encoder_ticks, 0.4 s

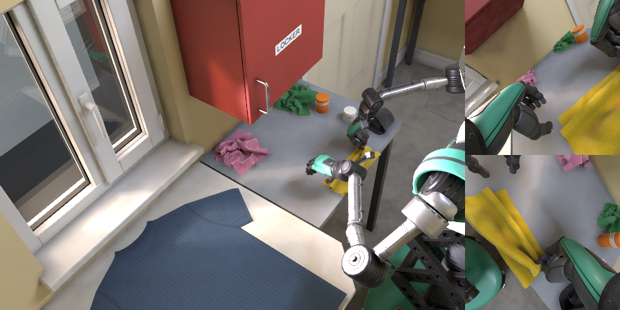R joints 60 40 -68 106 56 -87 41, 434 -105 800, -44 -15 -88, 84 27 -47, 0, tips 12 55 118, 21 53 125, 3 59 126, -12 49 122, -28 52 109. L joints 33 52 -52 126 12 -60 54, 479 116 819, 23 -7 -97, -94 24 -24, 39, tips 15 -20 124, 21 -74 125, 4 -74 125, -12 -74 122, -28 -77 109. Torso joints 232. Base. Camera -88 1105 2169, 48 -48 -73, -77 -63 -9
2736,2505,1278,3257,2686,1053,2517,0,12,55,118,21,53,125,3,59,126,-12,49,122,-28,52,109,2422,2641,1454,3477,2181,1370,2667,39,15,-20,124,21,-74,125,4,-74,125,-12,-74,122,-28,-77,109,232,0,0,2048

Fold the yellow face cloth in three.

2741,2497,1280,3249,2689,1049,2516,0,20,78,103,20,32,114,5,44,119,-13,50,122,-28,52,109,2422,2641,1454,3477,2180,1370,2667,39,15,-20,124,21,-73,125,4,-74,125,-12,-74,122,-27,-77,109,232,0,0,2048
